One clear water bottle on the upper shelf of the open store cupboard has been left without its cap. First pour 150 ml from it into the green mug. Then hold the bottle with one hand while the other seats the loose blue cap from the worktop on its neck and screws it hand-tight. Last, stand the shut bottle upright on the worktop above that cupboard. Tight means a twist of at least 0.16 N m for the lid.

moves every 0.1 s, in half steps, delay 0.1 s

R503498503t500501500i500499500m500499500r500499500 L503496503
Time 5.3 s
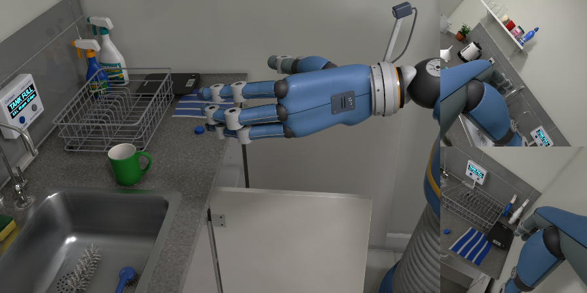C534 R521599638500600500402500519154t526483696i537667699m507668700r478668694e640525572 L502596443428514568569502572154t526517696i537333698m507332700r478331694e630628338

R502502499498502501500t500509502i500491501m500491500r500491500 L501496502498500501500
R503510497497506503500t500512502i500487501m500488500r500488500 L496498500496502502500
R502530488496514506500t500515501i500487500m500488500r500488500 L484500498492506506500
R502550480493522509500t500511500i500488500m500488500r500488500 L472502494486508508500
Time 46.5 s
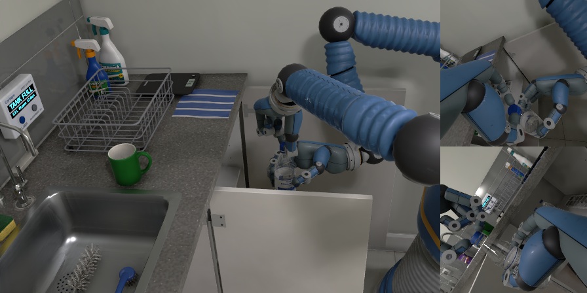C534 R527721530434502425425499566056t527533698i537614699m507614700r478615694e578634598 L526695529498600499511499401011t531451676i532401678m511428602r481431590e570614398

L503502503500582496500
L504502505500584496500
L506500504498586496500e439570582
L506500504498588496500
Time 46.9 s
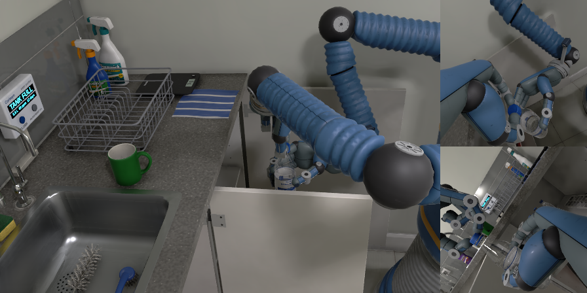C534 R527722530434502425425499566056t527533698i537614699m507614700r478615694e578634598 L526695529498600500469500405011t531451676i532401678m511428602r481431590e560627405

L506500504498588496500
L506502504498586496500
L506500504497586497500e457538626
L508500503495586498500
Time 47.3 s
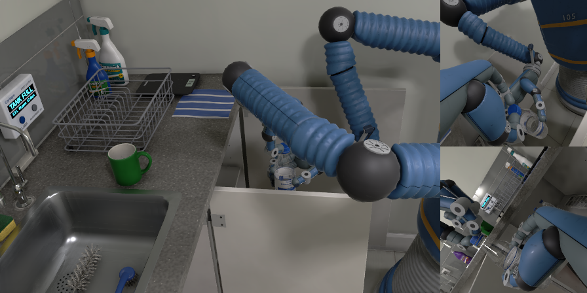C534 R527722530434502425425499566056t527533698i537614699m507614700r478615693e578634598 L526695529499600502423500437011t531451676i532401678m511428602r481431590e553633421

L508500503496586500500
Rt503517497 L508502503496582500500
L507500501496574500500
L507500501494566500500e496494606
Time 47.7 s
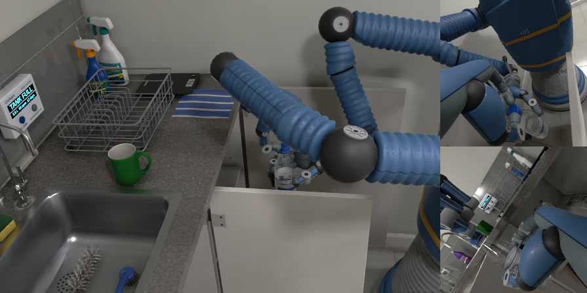C534 R527722530433502425425499567056t527532698i537614699m507614699r478615693e578634597 L526695530499600502404500473011t533451676i532401678m511428602r481431590e550636438

L506500500494560500500e504476598
L506500500496556500500e508466592
L506500500496552500500e513464583
L506500500496548500500t497486495e514468574
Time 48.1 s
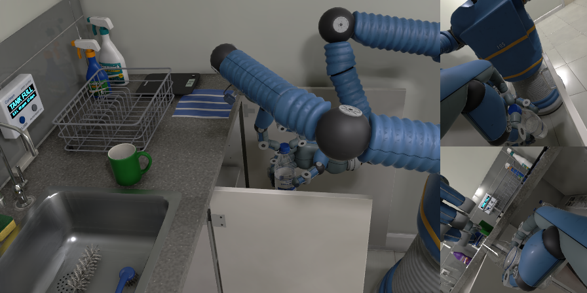C534 R527722530433502426426499567056t527532698i537614699m507614699r478615693e578634597 L527695530500600501400500509011t535451676i532401678m511428602r481431590e551630450

L506500498496542502500e514470564
L506500498496530502500
hold
L504500500497506499500
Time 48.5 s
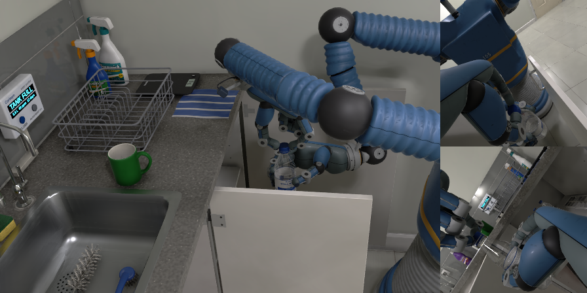C534 R527722530433501426426499567056t527532698i537613699m507614699r478615693e578634597 L527695530499600500403499524011t535451676i532401678m511428602r481431590e553625456

hold
hold
Lt495486495
Lt497492498i501508497
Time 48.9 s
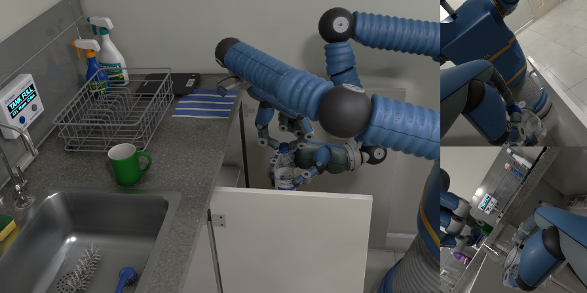C534 R527722530433501426426499567056t527532698i537614699m507614699r478615693e578634597 L527695530500600500403500524011t534451676i532401678m511428602r481431590e553625457

Lt500499500i500501500
Lt500501500i500499500
Lt500503500i500498500
Lt499504500i500497499
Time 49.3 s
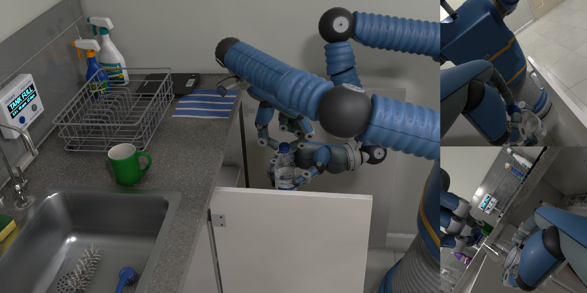C534 R527721530433501425425499567056t527533698i537614699m507614699r478615693e578634598 L527695530500600500403500524014t535453676i532399679m511428602r481431590e553625457

Lt498507500i499492499m500501504r500501503
L504498498t496511502i499488502m500501509r500503509
Lt496508503i499491502m500500509r500504510
Lt497503501m500500510r500503510
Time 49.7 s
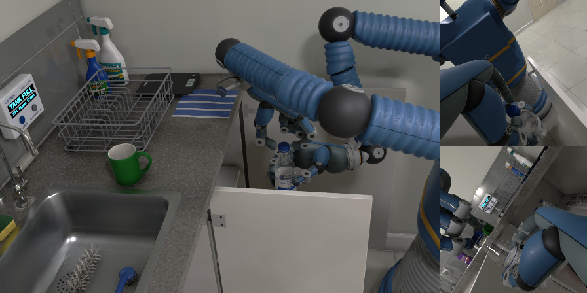C534 R527721530434501425425499566056t528533698i537614699m507614699r478615693e578634598 L527696529500600500403500524030t532464678i531387680m511429610r481434598e553625457

Lm500501508r500501507
L502492499500498500500t499499499m500501507r500500505
L502484499500494500500e505492511
L504468498500488500500t499500500e511474511
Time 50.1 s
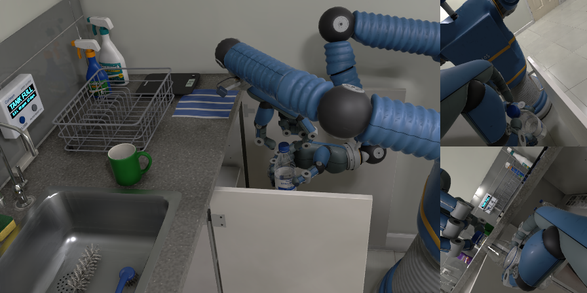C534 R527721530434501425425499566056t528533698i537614699m507614699r478615693e578634598 L527695529500600500403500523029t530463678i530387680m511430619r481435606e553625457

L502450495501480502500e515462500
R500492500 L499428487503474503500
R495480504 L495410472504468505500
R486462508500504500500 L490398454508466508500
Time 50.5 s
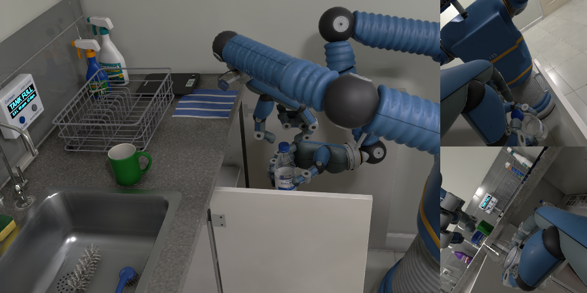C534 R527720531434501425425499566056t528533698i537614699m507614699r478615693e579633598 L526683527498600500400498508029t529463678i530387680m511430619r481435606e556617454

R477438512500508500500e519444514 L485392437511466511500
R466414516500510500500 L482390425512468512500
R456390520501512502500 L480388415512470514500
R447376524501514502500 L480388415512470514500
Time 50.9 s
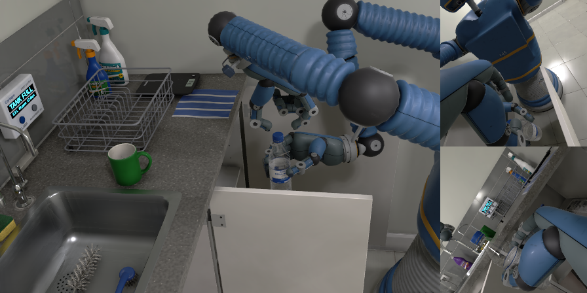C534 R521709533430501429429499570056t528533698i537614699m507614699r478615693e583622601 L523668517491599505401492491029t529463678i530387680m511430619r481435606e562607437

R446370527501516502500 L480388415512470514500
R444368528500516500500e560398534 L480394415512470514500e534474416
R447370529501516502500e564404528 L479404413512470514500
R445372529501516502500e563412526 L478420412515468515500
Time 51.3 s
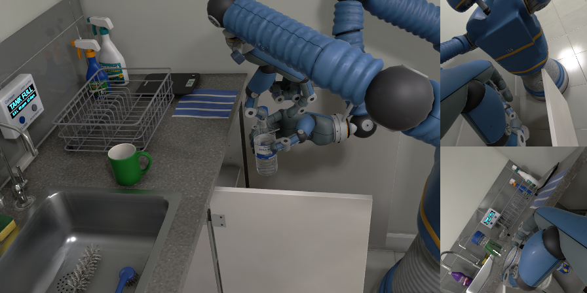C534 R512688538424502435435499576056t528533698i537614699m507614699r478615693e593604607 L518650503481598510405484473029t529463678i530387680m511430619r481435606e569600420

R441378529501516502500e557428522 L477442410517466515500
R434392534499520503500e545444514 L477462408521466515500
R422414537499522503500 L476482406523464514500
R408442545499526503500 L478494405524464516500
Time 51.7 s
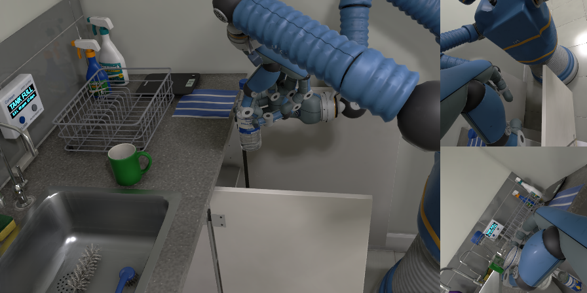C534 R500671543418502443443499582056t528533698i537614699m507614699r478615693e602592610 L514643488470594516414480453029t529463678i530387680m511430619r481435606e577601401

R395468550501530502500 L479498407526464515500
R386488554500534500500 L482498416526466515500
R383504557500534500500 L486498430528466514500
R388510553500534500500 L491498447529466512500
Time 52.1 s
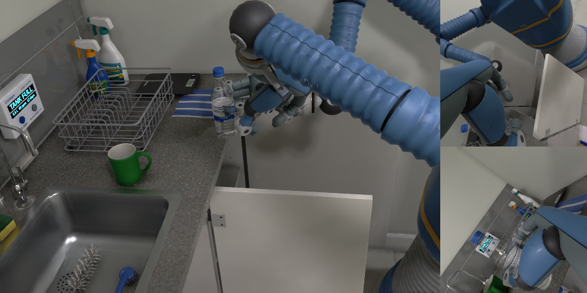C534 R481667552409502458458499591056t528533698i537614699m507614699r478615693e599595607 L509643473458588522428482433029t529463678i530387680m511430619r481435606e588608379

R400520551500530500500 L498498468531468511500
R421524539500524500500 L504498483531468513500
R445526529500516500500 L508500492533470512500
R469522519 L510500498533470512500
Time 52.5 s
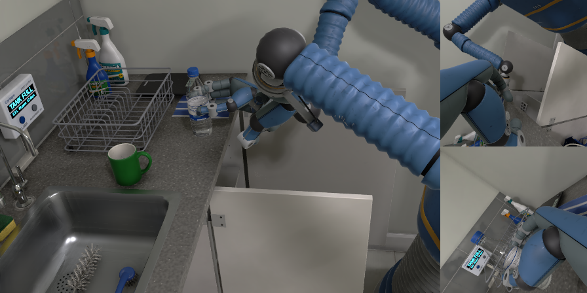C534 R466671559404501471471499596056t528533698i537614699m507614699r478615693e593603602 L507643469447580527444490418029t529463678i530387680m511430619r481435606e598617364

R487512510 L511498500531474511500
R497504503500502500500 L509498501525480509500
L507498501518486508500
Rt501517497r500498500 L505498502512492504500
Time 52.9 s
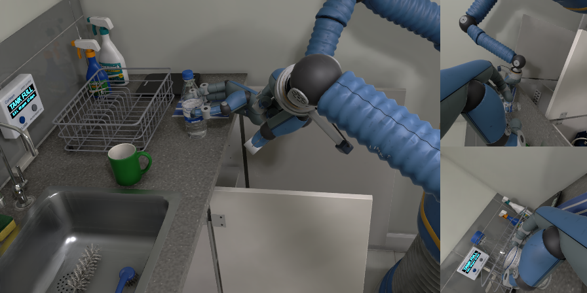C534 R464672560404501473473499596056t528533698i537614699m507614699r478615693e591605601 L508643469438572531457501410029t529463678i530387680m511430619r481435606e606625355

L503498503507496501500
hold
hold
hold
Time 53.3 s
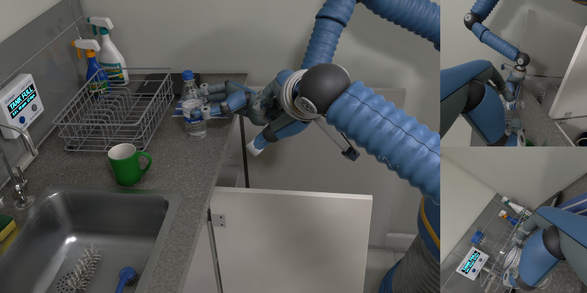C534 R463673561404501473473499596056t528533698i537614699m507614699r478615694e591605601 L508643469437571531458503409029t529463678i530387680m511430619r481435606e607627354

hold
hold
R504496505 L504496505
L505496507
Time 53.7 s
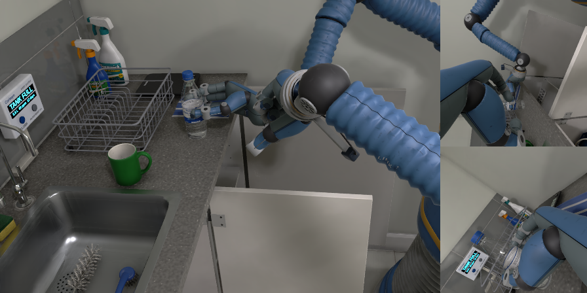C534 R463673560404501473473499596056t528533698i537614699m507614699r478615694e591605601 L508643469437571532458503409029t529463678i530387680m511430619r481435606e607627354

hold
hold
hold
hold
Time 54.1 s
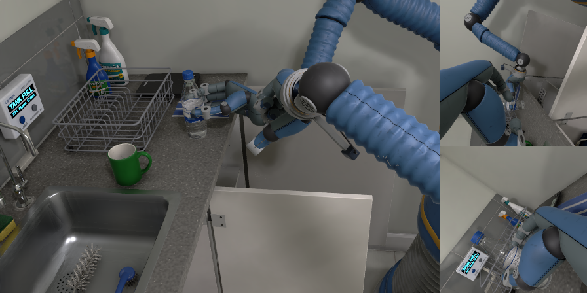C534 R464673561404501473473499596056t528533698i537614699m507614699r478615694e591605601 L508643470437571532458503409029t529463678i530387680m511430619r481435606e607627354

R503500503
R503506503501500502500
R504514505
R504518505
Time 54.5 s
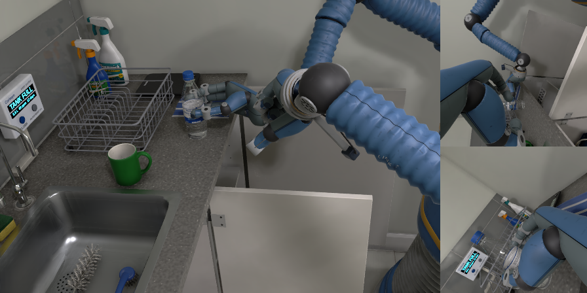C534 R464674561404501473473498596056t528533698i537614699m507614699r478615694e590606601 L508643470437571532458503409029t529463678i530387680m511430619r481435606e607627354

R504516505t500517497
R503510503
hold
R501502502
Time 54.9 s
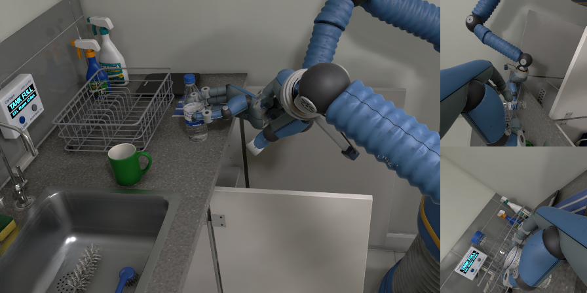C534 R464676561404500473473498596055t528533698i537614699m507614699r478615694e589608601 L508643470437571532458503409029t529463678i530387680m511430619r481435606e607627354

hold
hold
hold
hold
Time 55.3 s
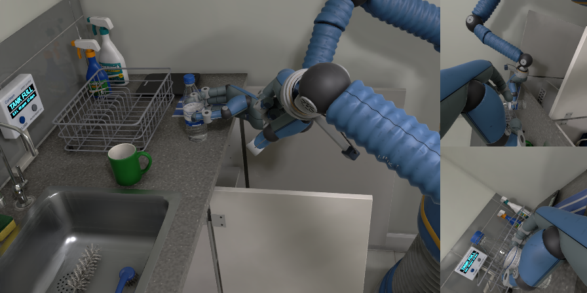C534 R464676561404500473473498596056t528533698i537614699m507614699r478615694e589608601 L508643470437571532458503409029t529463678i530387680m511430619r481435606e607627354

R503496501500500500500
hold
hold
hold
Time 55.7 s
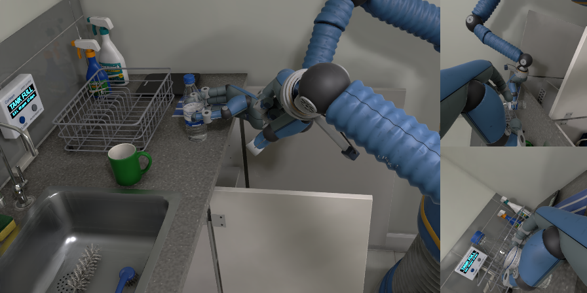C534 R464676561404501473473498596056t528533698i537614699m507614699r478615694e589608601 L508643470437571532458503409029t529463678i530387680m511430619r481435606e607627354

hold
hold
hold
hold
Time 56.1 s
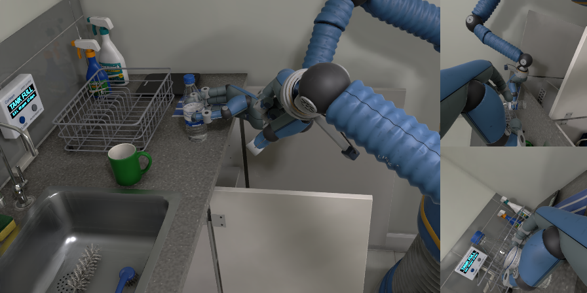C534 R464676561404501473473498596055t528533698i537614699m507614699r478615694e589608601 L508643470437571532458503409029t529463678i530387680m511430619r481435606e607627354

Rt499512498i500493499m500497500
Rt500504500i500498500m500499500r500499500
Rt500499500i500501500m500501500r500501500
Rt500498500i500502500m500502500r500503500
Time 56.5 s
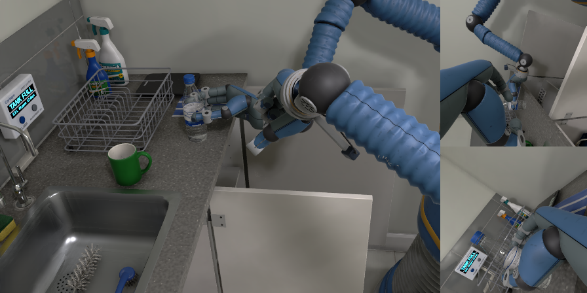C534 R464676561404501473473498596059t528530698i537615700m507615700r478615694e589608601 L508643470437571532458503409029t529463678i530387680m511430619r481435606e607627354

Rt500497500i500503500m500503500r500504500
Rt500497500i500504500m500505500r500505500
Rt499489500i500512500m500513500r500513500
Rt499482500i500519500m500520500r500518500
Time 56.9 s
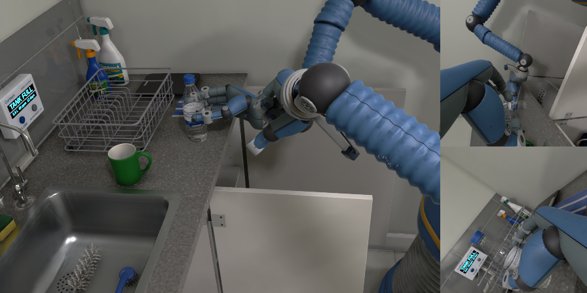C534 R464676561404501473473498596071t527525699i537622700m507622700r478623694e589608601 L508643470437571532458503409029t529463678i530387680m511430619r481435606e607627354

Rt499486500r500516500
Ri500508500
hold
hold
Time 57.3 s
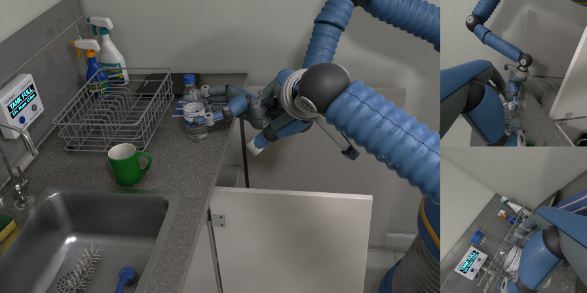C534 R464676561404501473473498596100t526511698i537637700m507638700r478639694e589608601 L508643470437571532458503409029t529463678i530387680m511430619r481435606e607627354

R505496502
R510498504
R521500509
R538498512
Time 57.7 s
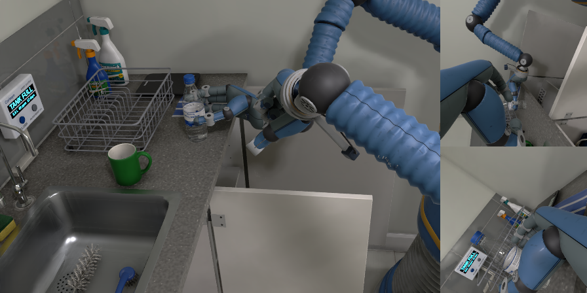C534 R465676562404501473473498596101t526511698i537637700m507638700r478639694e590607601 L508643470437571532458503409029t529463678i530387680m511430619r481435606e607627354

R553494517
R572486522
R586482525
R598478528
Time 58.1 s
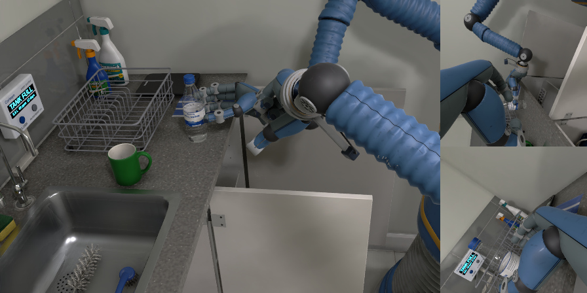C534 R475675565404501473473498596101t526511698i537637700m507638700r478639694e593603605 L508643470437571532458503409029t529463678i530387680m511430619r481435606e607627354

R606476530500500500500
R601474529
R591478527
R569482519
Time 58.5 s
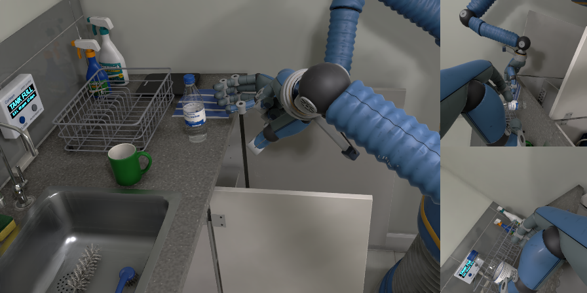C534 R493671570404502473473498596101t526511698i537637700m507638700r478639694e600595610 L508643470437571532458503409029t529463678i530387680m511430619r481435606e607627354

R549488514
hold
R512494504
hold
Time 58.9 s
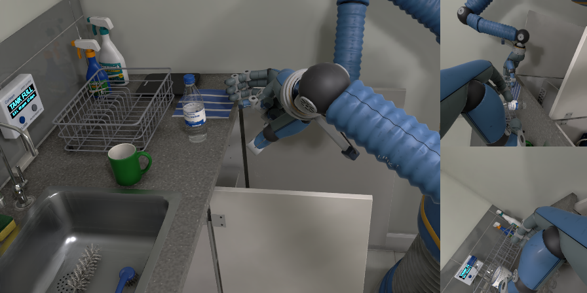C534 R497670571404501473473498596101t526511698i537637700m507638700r478639694e602593612 L508643470437571532458503409029t529463678i530387680m511430619r481435606e607627354

hold
hold
hold
R503498503
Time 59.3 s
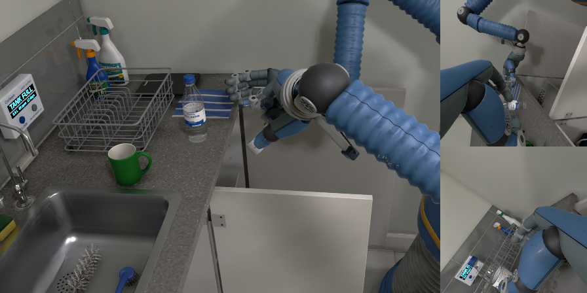C534 R497670571404501473473498596101t526511698i537637700m507638700r478639694e602593612 L508643470437571532458503409029t529463678i530387680m511430619r481435606e607627354

hold
hold
hold
hold
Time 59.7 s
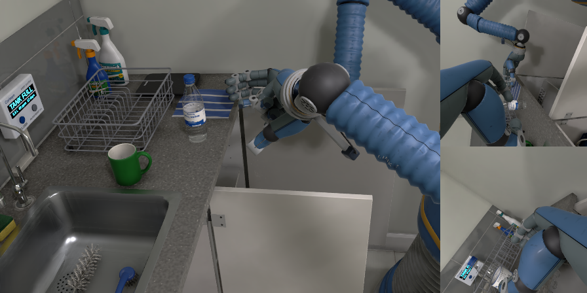C534 R498670571404501473473498596101t526511698i537637700m507638700r478639694e602593612 L508643470437571532458503409029t529463678i530387680m511430619r481435606e607627354

hold
hold
hold
hold
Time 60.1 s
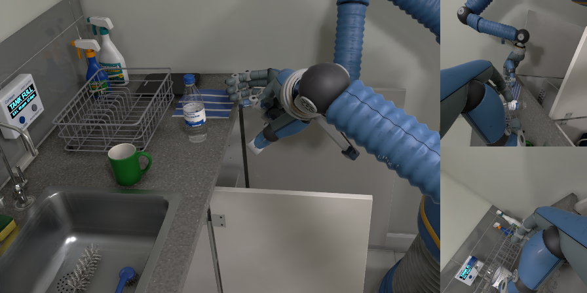C534 R498670571404501473473498596101t526511698i537637700m507638700r478639694e602593612 L508643470437571532458503409029t529463678i530387680m511430619r481435606e607627354

hold
hold
hold
hold
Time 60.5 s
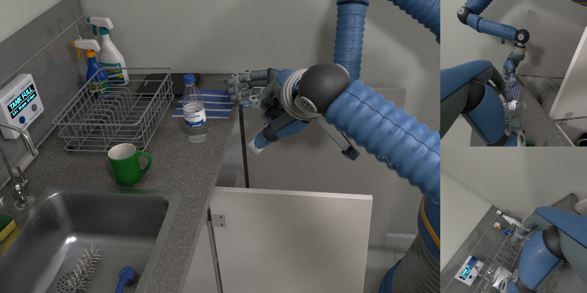C534 R498670571404501473473498596101t526511698i537637700m507638700r478639694e602593612 L508643470437571532458503409029t529463678i530387680m511430619r481435606e607627354

done
